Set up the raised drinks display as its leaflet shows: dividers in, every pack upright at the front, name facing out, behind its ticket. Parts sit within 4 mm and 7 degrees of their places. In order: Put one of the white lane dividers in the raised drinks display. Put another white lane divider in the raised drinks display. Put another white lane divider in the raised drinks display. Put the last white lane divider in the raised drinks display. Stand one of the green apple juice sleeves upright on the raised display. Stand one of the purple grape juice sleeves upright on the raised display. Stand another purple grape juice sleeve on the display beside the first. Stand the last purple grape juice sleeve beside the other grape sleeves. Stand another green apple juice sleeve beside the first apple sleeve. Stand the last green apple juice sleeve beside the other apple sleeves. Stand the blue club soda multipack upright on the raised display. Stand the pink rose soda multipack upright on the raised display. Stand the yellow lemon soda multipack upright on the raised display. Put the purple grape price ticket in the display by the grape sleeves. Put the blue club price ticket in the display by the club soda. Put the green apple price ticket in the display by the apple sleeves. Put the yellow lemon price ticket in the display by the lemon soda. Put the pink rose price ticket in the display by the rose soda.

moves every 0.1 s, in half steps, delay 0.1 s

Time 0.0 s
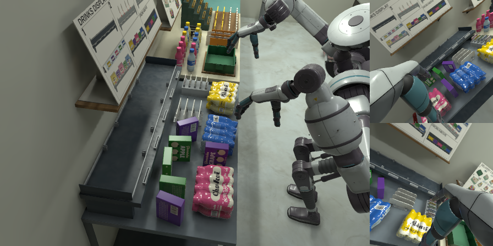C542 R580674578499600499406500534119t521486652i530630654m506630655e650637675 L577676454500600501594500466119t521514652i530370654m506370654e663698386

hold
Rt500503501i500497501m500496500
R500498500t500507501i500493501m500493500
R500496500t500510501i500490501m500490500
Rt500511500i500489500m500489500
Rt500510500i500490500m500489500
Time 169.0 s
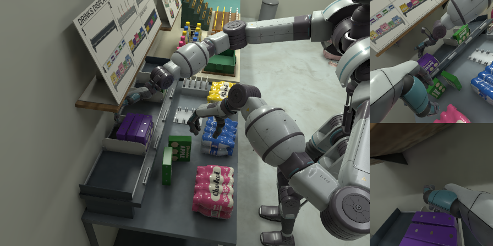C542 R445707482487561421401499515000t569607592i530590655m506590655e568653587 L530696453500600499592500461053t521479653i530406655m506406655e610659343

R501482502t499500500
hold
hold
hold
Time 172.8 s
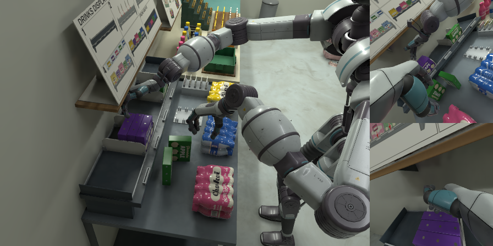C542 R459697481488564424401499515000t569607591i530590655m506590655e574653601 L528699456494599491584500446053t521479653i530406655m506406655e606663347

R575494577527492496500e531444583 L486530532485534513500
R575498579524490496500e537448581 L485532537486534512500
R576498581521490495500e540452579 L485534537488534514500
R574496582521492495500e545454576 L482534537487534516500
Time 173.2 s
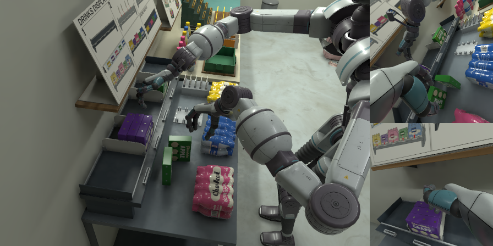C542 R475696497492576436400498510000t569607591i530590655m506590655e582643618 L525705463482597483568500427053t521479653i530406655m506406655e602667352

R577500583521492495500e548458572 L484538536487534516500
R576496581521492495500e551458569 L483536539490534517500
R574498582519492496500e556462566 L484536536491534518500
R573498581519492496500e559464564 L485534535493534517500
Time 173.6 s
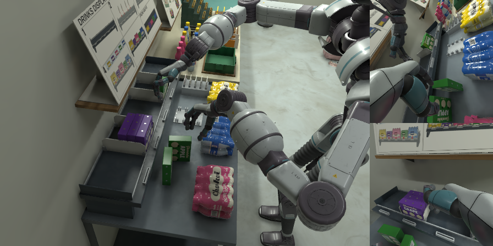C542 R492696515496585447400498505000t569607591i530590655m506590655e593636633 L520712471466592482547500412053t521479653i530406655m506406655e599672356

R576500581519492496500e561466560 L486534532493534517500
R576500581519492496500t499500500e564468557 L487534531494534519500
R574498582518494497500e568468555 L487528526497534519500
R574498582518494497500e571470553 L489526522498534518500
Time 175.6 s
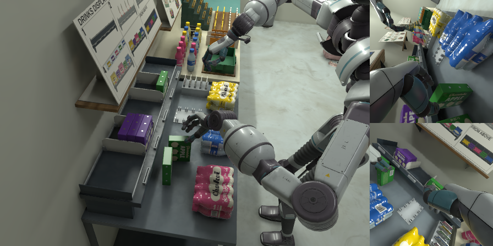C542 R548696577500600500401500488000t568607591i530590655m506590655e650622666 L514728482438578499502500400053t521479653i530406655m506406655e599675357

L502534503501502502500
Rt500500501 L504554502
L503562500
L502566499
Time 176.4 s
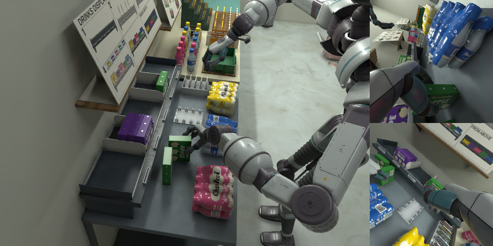C542 R548696577500600500401500488000t569607592i530590655m506590655e650622666 L514748483437578501501502400053t521479653i530406655m506406655e603683361

hold
L500500500
R500500500
Lt500498500i500502500m500502500
Lt500495500i500505500m500505500
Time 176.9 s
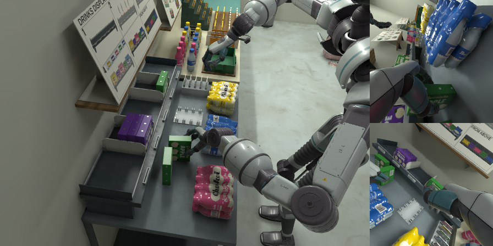C542 R548696577500600500401500488000t569607592i530590655m506590655e650622666 L514750483437578501501501400053t521479653i530406655m506406655e603684361

Lm500505500
Lt500495500i500505500m500505500
Lt500496500i500505500m500505500
Lt500496500i500505500m500505500
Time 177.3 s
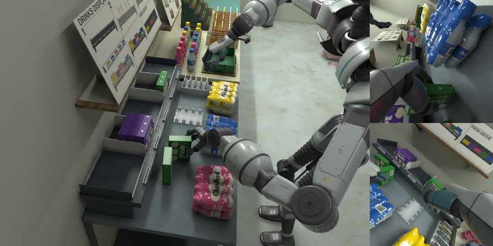C542 R548696577500600500401500488000t569607592i530590655m506590655e650622666 L514750483437578501501501400042t521473653i530411655m506411655e603684361

Lt500496500i499500500m500501500
Rt500500499 Lt500496500i500499500m500499500
Lt500496500
Lt500495500
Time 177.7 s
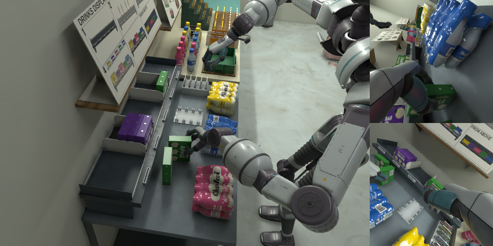C542 R548696577500600500401500488000t569607592i530590655m506590655e650622666 L515750483437578501501501400037t521469653i530412655m506412655e603684361

Lt500495499i500505499m500503499
Lt502481495i500514497m500508498
Rt499500500 Lt503469490i499523494m500513496
Lt504465487i499525492m501514495
Lt504464487i499525492m501514495
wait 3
Rt499500499 L500480500
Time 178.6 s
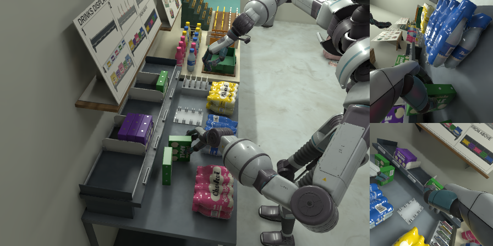C542 R548696577500600500401500488000t568607591i530590655m506590655e650622666 L514750483437578500501501400032t521466653i529414654m506414654e603684361

L500456500
Rt499499499 L498430501
L500418503
Rt499499499 L500404507502498496500e479460490
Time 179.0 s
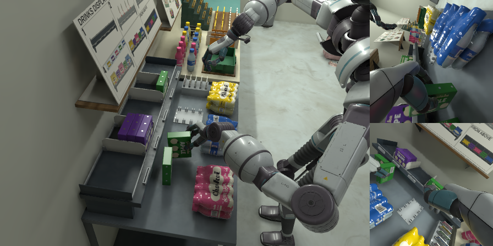C542 R548696577500600500401500488000t566606590i530590655m506590655e650622666 L514738483437578500501501400032t523466653i529414654m506414654e601679359

L496396512504494492500e472462498
L490402524507486485500e463476514
Rt501500501 L487420538510482476500
Rt502501502 L483430546512478472500
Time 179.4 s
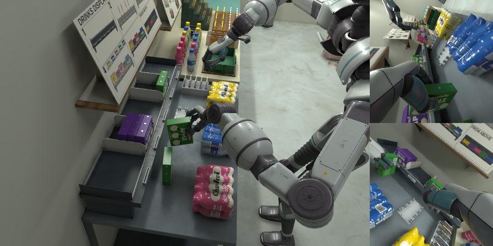C542 R548696577500600500401500488000t566606589i530590655m506590655e650622665 L513719487447585499510505401032t523466653i529414654m506415654e593673361

L481436550513478474500
Rt502501501 L482444554514478475500
L481444557516478477500t502464487m500513496
L481446560517478479500
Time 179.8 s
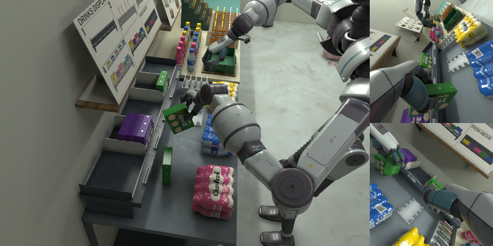C542 R548696577500600500401500488000t568607591i530590655m506590655e650622665 L510707499465594501527512405032t522466653i529414654m506415654e583675372

L480448563520478479500
L480452565520478479500
L478454566520478479500
L479456568522478480500
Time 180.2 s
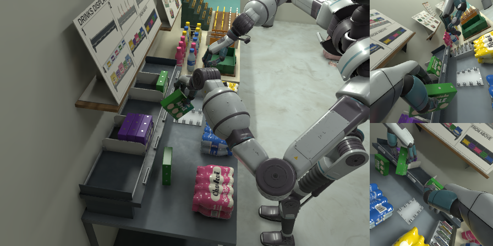C542 R548696577500600500401500488000t569607591i530590655m506590655e650622665 L506697513481598510545518413032t522466653i529414654m506415655e575678385

L479456568525478483500
L479462568524480486500e478516556
L479466568524480486500e481516557
L479470568526478484500t501464486
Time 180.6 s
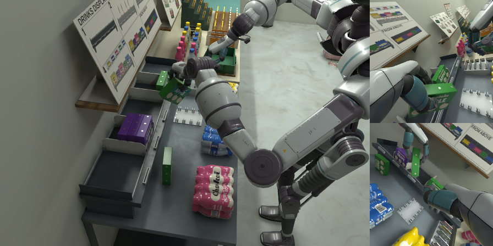C542 R548696577500600500401500488000t569607591i530590655m506590655e650622665 L501689528492596526561525425032t522466653i529414654m505415655e570682398

L481474567527478486500
L483478566526478489500
L483480563528478491500
L483484560529478492500
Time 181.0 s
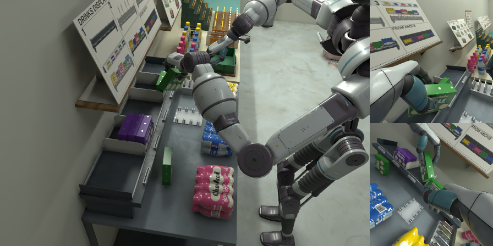C542 R548696577500600500401500488000t569607591i530590655m506590655e650622665 L497684544496590543575531441032t521466653i529415654m505415655e569689411

L484492557529478492500
L487496555530478494500
L488502552531478495500
L489508547530478498500
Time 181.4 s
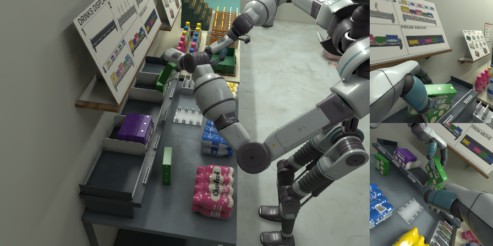C542 R548696577500600500401500488000t569607591i530590655m506590655e650622665 L494683556494579561585536461032t521467653i529415654m505415655e574699424

L493512542529478499500
L494516533526480499500
L497516527522482500500e546548546
L498514518517486500500e535534529
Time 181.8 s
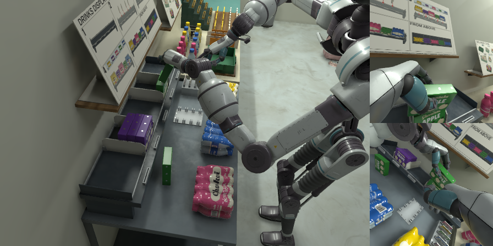C542 R548696577500600500401500488000t569607591i530590655m506590655e650622665 L492686565486567573590539481032t520467653i529415654m505415655e583711435

Rt499500500 L500508514514490502500e521520517
Le512510506
L501498502
hold
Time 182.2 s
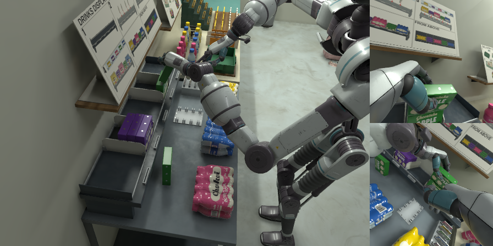C542 R548696577500600500401500488000t568607591i530590655m506590655e650622665 L491686567483562577590541487032t520467653i529415654m505415655e586713437

hold
Rt499500499
hold
hold
Rt499499499 L503496500
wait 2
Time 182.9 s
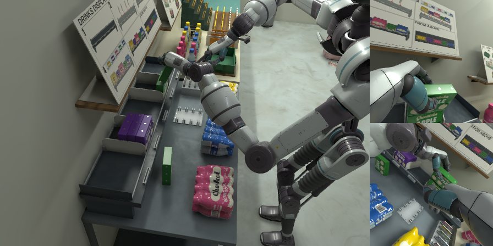C542 R548696577500600500401500488000t566607590i530590655m506590655e650622666 L491687567483562576590541487032t520467653i529415654m505415655e586713437

Rt499500499
hold
Rt501500501 L498494497504502499500
Rt502500502 L494490495510504500500
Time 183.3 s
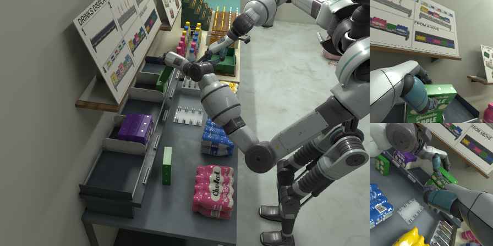C542 R548696577500600500401500488000t565606589i530590655m506590655e650622666 L491687567483562577590541487032t520467653i529415654m505415655e586713437

L476494497511502502500
Rt502501501 L452504502
L437508507503500500500
L434504510
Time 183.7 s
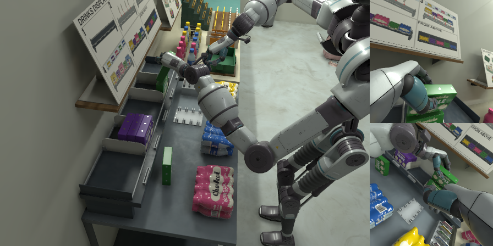C542 R548696577500600500401500488000t568607591i530590655m506590655e650622665 L484686567484558580590542488032t520467653i529415654m505415655e583710438

R500500500 L438512509500500497500
Rt500500501 L446522506500500493500
L456530504500500490500e473474507
L468530503499500491500t504464487i501523493e480480507
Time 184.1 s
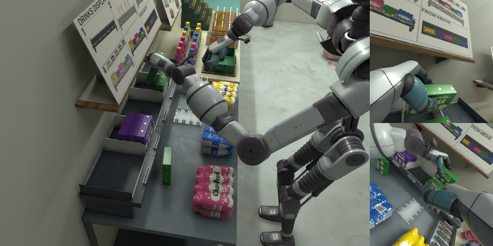C542 R548696577500600500401500488000t569607592i530590655m506590655e650622665 L471691569487558580592538488032t520467653i529415654m505415655e575704440

L481522501498498494500e489488505
L494508502e496496505
Le501500502
L503498498500500500500
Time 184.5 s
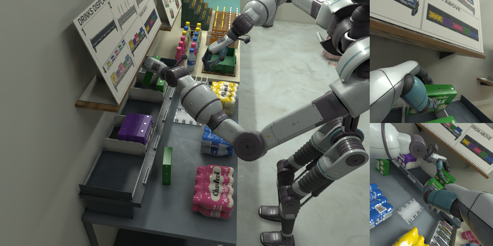C542 R548696577500600500401500488000t569607592i530590655m506590655e650622665 L468695570488559580593534488032t520467653i530415654m506414655e574702441

hold
hold
L498514501498498497500
L495528503495496493500t505463487
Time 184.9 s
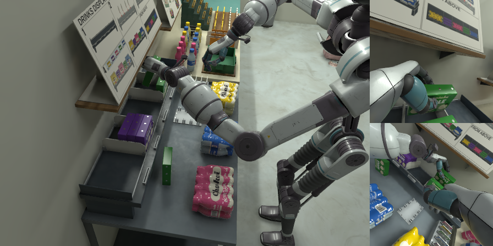C542 R548696577500600500401500488000t569607592i530590655m506590655e650622665 L468695570489560579593534488032t520467653i530415654m506414655e574702442

L491534504496496488500
L482530503497498482500
L480528502498500480500
L480528502497500478500
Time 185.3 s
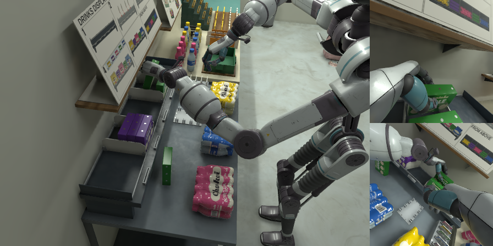C542 R548696577500600500401500488000t569607592i530590655m506590655e650622665 L465703570494563577597523489032t521467653i530415654m506415655e572700445

L478528500497498478500
L481528501498498480500
L486528500499500484500
Rt500500499 L488528501496500488500
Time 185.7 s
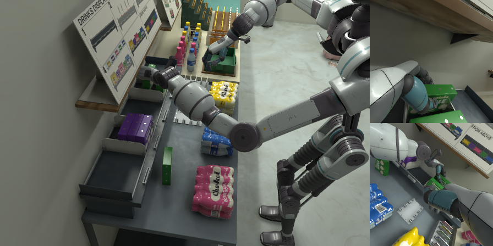C542 R548696577500600500401500488000t569607592i530590655m506590655e650622665 L461710571504564576599507489032t521467653i530415654m506414655e569695449

L490526500498500490500
L494524499500500493500
L497514500
L500502500499498498500t506463487
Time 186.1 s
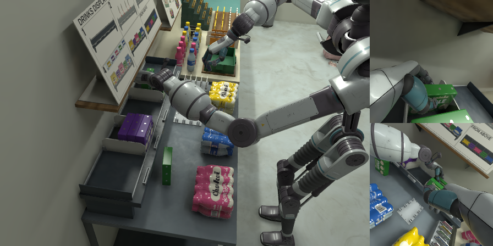C542 R548696577500600500401500488000t568607591i530590655m506590655e650622665 L459716571509565576599500488032t521467653i530415654m506414655e568694452

Rt499500500
L502498499
hold
hold
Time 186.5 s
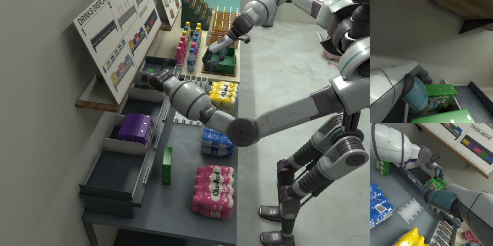C542 R548696577500600500401500488000t567607591i530590655m506590655e650622665 L459716571508565575599500489032t521467653i530415654m506415655e568694452

hold
Rt499500499 L500500497
hold
Rt499499499
hold
Rt499499499
L500502500t502481495i499512497m500507498
Lt499500500i500501500m500501500
Rt501500501 Lt500501500i500499500m500499500
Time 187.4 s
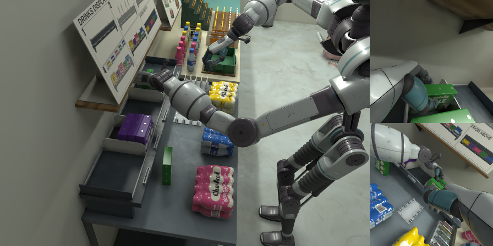C542 R548696577500600500401500488000t566606589i530590655m506590655e650622665 L459716571508565575599500489032t521467653i530415655m506415655e568694452

Rt502501502
Lt500500499i500499500m500499500
Li500499500m500499500
Rt501500501 Lt500504500i500495500m500495500
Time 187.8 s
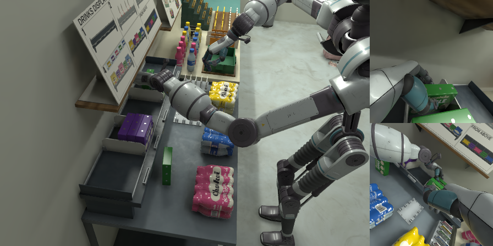C542 R548696577500600500401500488000t568607591i530590655m506590655e650622665 L459717571508565575599500489037t522470653i530413655m506413655e568694452

Lt500506500i500495500
Lm500497500
Lt500502500i499500500m500501500
L500498500i499502500
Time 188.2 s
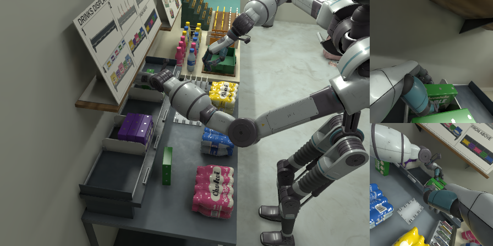C542 R548696577500600500401500488000t568607592i530590655m506590655e650622665 L459717571508565575599500489045t521475653i530409655m506409655e568694452

Lt500499500
Li500501500
hold
L498490501500502500500
L500470503504502499500
L500456507507504500500
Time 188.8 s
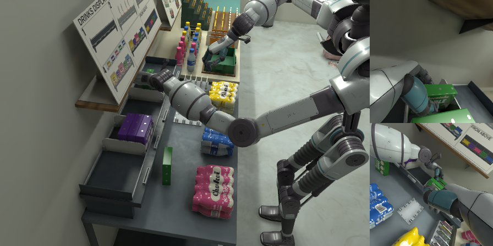C542 R548696577500600500401500488000t568607592i530590655m506590655e650622665 L459715571509565575599500488043t522474653i530410655m506410655e567694452

L501458509506504498500
L500468507506504498500
L501484504
hold
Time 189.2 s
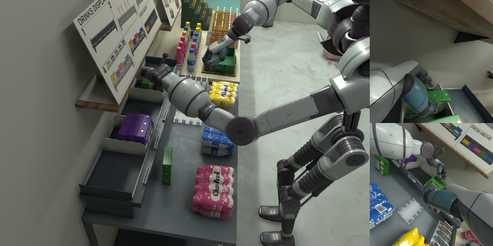C542 R548696577500600500401500488000t568607592i530590655m506590655e650622665 L460707573511561578599500486043t522474653i530410655m506410655e566692452

hold
hold
hold
Lt510494501
Lt515484501
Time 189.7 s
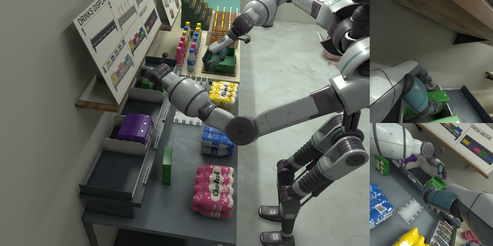C542 R548696577500600500401500488000t568607592i530590655m506590655e650622665 L460707573512561578599500486043t523473653i530410655m506410655e566692452

Lt516470492
Lt513465487
Lt510466484
Lt507469479
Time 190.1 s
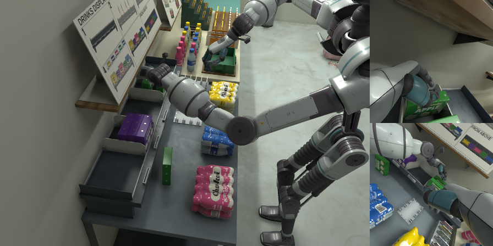C542 R548696577500600500401500488000t569607592i530590655m506590655e650622665 L460707573512561578599500486006t542437643i530410655m506410655e566692452

Lt504472476
Lt501475477
Lt500481481
hold
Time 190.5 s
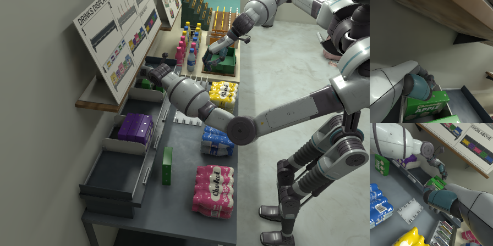C542 R548696577500600500401500488000t569607592i530590655m506590655e650622665 L460707573512561578599500486000t547406619i530409655m506410655e566692452

Lt502493491
Lt509495489
L500502500t511497492
L502518503t512498493
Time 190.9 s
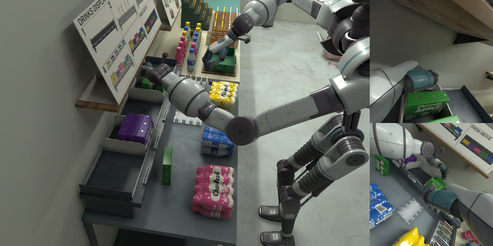C542 R548696577500600500401500488000t569607592i530590655m506590655e650622665 L460707573512561578599500486000t557399607i530410655m506410655e566692452

Rt500500499 L505534507501500502500t510497492
L505546507t509497491e508514501
L501548502t507497491e507510500
Rt499500500 L499548498t503498493
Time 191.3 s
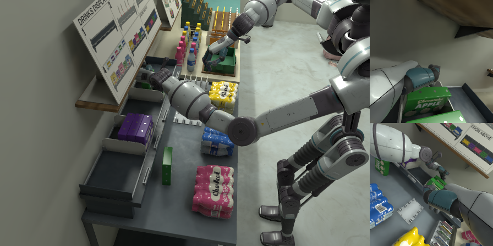C542 R548696577500600500401500488000t568607591i530590655m506590655e650622666 L460716574511561579599500486000t568395597i530410655m506410655e568694453

L500544500t501499495
Rt499500500 L509538499t500499497
L517528496t499499497
L524514496
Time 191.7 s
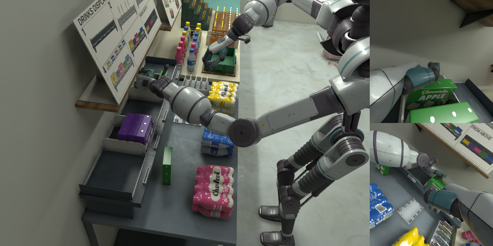C542 R548696577500600500401500488000t567606591i530590655m506590655e650622665 L462723574511561579599501486000t569394592i530409655m506409655e570697453

L528506495t500499500
Rt499500499 L531500495
L531500495500500500500
L525500497
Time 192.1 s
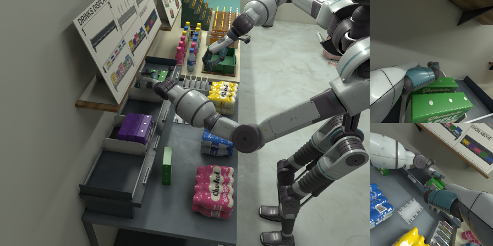C542 R548696577500600500401500488000t567606590i530590655m506590655e650622665 L468724572511561579599501486000t569393592i530409655m506409655e574702449

L518500497
L512500499
Rt499500499 L503498500
L496488501
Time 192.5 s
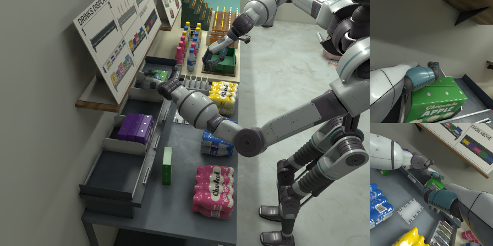C542 R548696577500600500401500488000t566606590i530590655m506590655e650622666 L470724572511561579599501486000t569393592i530409655m506409655e575703448

L494472502
Rt502500501 L494454502
Rt502500502 L496444501
L497436500e483482493
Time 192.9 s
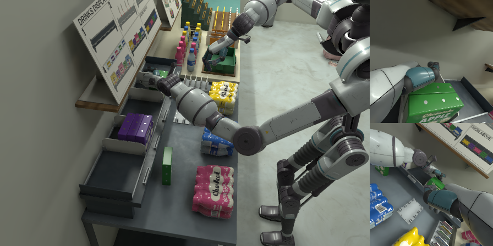C542 R548696577500600500401500488000t567607590i530590655m506590655e650622666 L469715572511561579599501486000t569393592i530410655m506410655e573701448

Rt501500501 L498436501e482480491
L500446500500500500500
L500460500
L500478500
